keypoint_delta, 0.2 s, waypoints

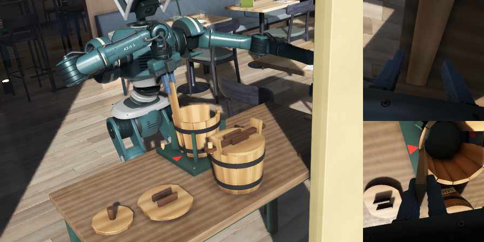R -89 463 1319, 9 99 6, 81 -11 58, 11. L 513 699 1533, 0 100 0, -81 0 -58, 53. Base. Camera 756, -4 41 91, 99 11 0

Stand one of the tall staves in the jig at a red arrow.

R504546503510498506491500493 L500517500 B500500500
